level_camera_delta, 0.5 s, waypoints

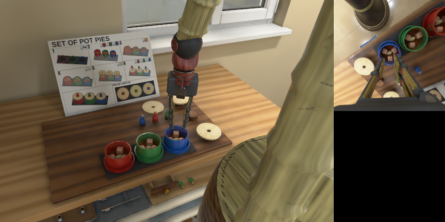R 69 536 669, 0 100 1, -100 0 7, 29. Base. Camera 651, 3 59 80, 100 -6 0

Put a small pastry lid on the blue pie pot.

R588494528499500499565 B500500500
